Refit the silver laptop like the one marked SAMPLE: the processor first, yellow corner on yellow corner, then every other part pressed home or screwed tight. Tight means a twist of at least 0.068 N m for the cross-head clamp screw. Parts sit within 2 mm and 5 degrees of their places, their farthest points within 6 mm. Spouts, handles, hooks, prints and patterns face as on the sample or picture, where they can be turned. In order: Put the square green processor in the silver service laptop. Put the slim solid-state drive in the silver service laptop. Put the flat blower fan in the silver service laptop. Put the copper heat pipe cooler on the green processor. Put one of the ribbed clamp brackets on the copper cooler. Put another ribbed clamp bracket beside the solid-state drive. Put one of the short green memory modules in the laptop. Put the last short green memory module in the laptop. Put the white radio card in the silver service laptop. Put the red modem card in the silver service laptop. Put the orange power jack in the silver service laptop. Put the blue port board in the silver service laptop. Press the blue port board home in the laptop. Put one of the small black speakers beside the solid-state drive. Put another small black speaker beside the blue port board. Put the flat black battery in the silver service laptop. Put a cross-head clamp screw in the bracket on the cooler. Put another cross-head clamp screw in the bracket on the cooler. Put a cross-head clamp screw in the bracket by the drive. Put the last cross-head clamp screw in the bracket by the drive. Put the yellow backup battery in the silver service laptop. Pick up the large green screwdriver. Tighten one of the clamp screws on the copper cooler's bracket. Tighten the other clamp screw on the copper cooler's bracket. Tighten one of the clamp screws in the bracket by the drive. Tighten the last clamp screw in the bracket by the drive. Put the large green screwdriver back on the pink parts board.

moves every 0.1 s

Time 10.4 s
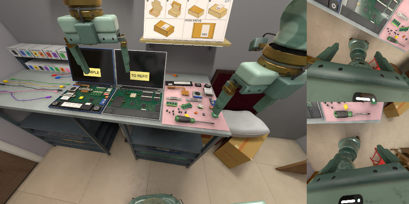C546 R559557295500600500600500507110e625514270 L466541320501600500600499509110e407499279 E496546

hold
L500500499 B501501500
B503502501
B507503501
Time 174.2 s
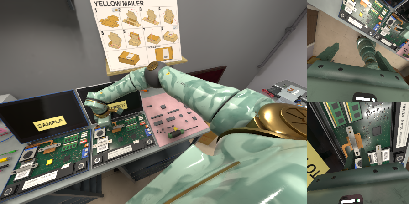C546 R442635327500600500529500404018e505550329 L392555258500600501580499560110e380513188 E464546

R559496497500514500500
R562498497500517500500
R563499497500518499500
R563500496499518499500
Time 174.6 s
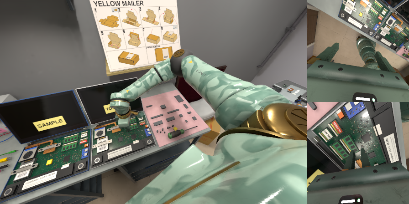C546 R469635326500600501504501400018e527544340 L392555258500600501580499560110e380513188 E464546

R564500496499518499500
R564500497500518499500
R564501497500518499500
R563501497500518499500
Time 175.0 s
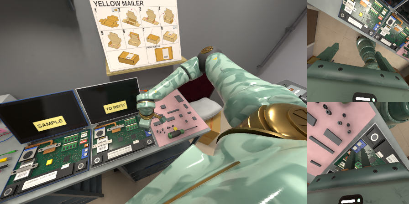C546 R496635324500600501477501403018e552543344 L392555258500600501580499560110e380513188 E464546

R561502497500516499500
R556503496499513499500
R541508497499508499500e542508487
R524513499500504499500e524511491
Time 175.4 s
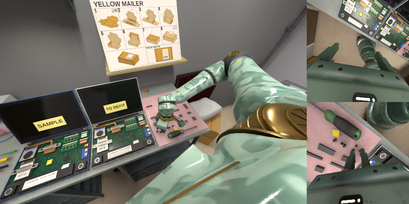C546 R517638324501600500461500408018e575545339 L392555258500600501580499560110e380513188 E464546

R511510500e510507496
Re502500500
hold
hold
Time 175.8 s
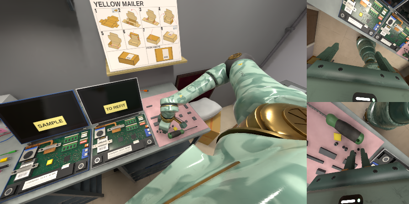C546 R519639324501600500461501408018e578546338 L392555258500600501580499560110e380513188 E464546

R500505498
R500511498500500501500
R500512499
R501510500
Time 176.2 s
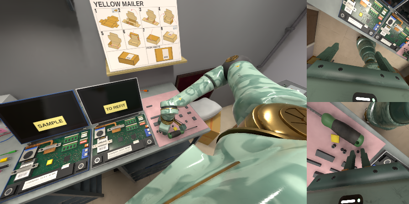C546 R518644323500600500461500408018e577548339 L392555258500600501580499560110e380513188 E464546

R501506500
R500502500
hold
hold
R501500499500500500482
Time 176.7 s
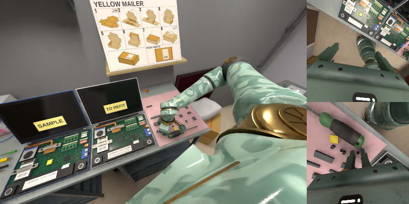C546 R518645323500600500461500408018e576549339 L392555258500600501580499560110e380513188 E464546

hold
hold
R500499500
hold
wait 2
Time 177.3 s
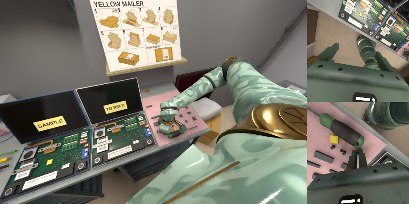C546 R519645323500600500461500408008e577549339 L392555258500600501580499560110e380513188 E464546

R500489500500499500500
R497478500500498500500
R482473502500492500500
R465475505500486499500
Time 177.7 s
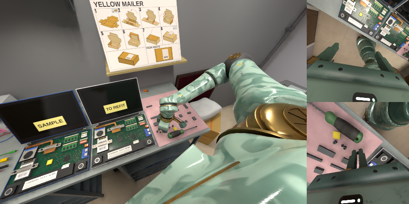C546 R515637324500600500466500406008e576546339 L392555258500600501580500560110e380513188 E464546

R449484508500482499500
R440495510500480500500
R438499510500479500500
R437499510500479501500
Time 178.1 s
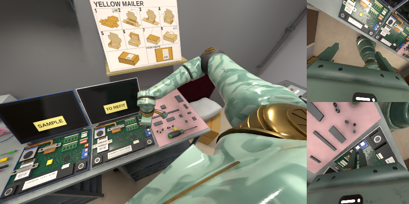C546 R491633327502600500495500400008e551544344 L392555258500600501580500560110e380513188 E464546

R438500510500479501500
R438501510501480501500
R439502510501481501500
R445505509500484501500
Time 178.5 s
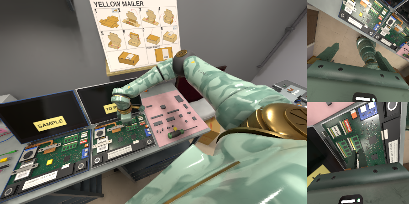C546 R463634332502600500526500403008e526545340 L392555258500600501580500560110e380513188 E464546

R462511506500490501500
R480515504501496501500
R493511503501499501500
hold
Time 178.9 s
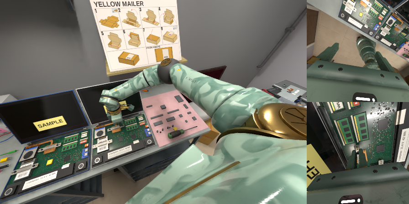C546 R452638333501600500535500406008e516550335 L392555258500600501580500560110e380513188 E464546

R501501500
hold
hold
R501502501
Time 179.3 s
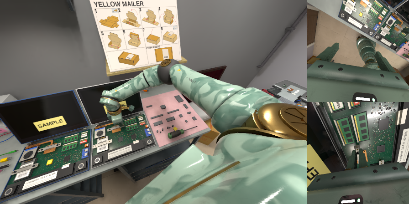C546 R452639333501600500535500406008e516550335 L392555258500600501580499560110e380513188 E464546

R501505501
R501505500
R501504500
hold
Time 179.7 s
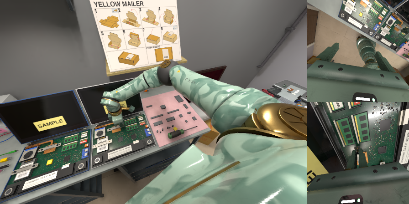C546 R452641334501600500535500406008e516552335 L392555258500600501580499560110e380513188 E464546

hold
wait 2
R500500499
R500501499
hold
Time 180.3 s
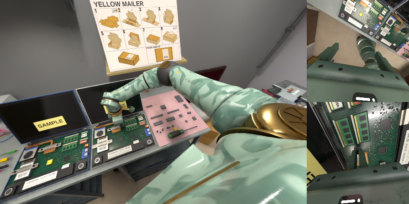C546 R452641333501600500535500406008e516552335 L392555258500600501580499560110e380513188 E464546

R501501500
R501502500
hold
hold
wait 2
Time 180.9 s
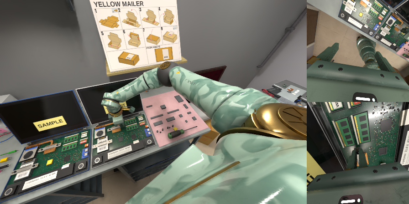C546 R452642333501600500535500406008e516552335 L392555258500600501580499560110e380513188 E464546

R500499500500500500510
R500499500500500500507
hold
hold
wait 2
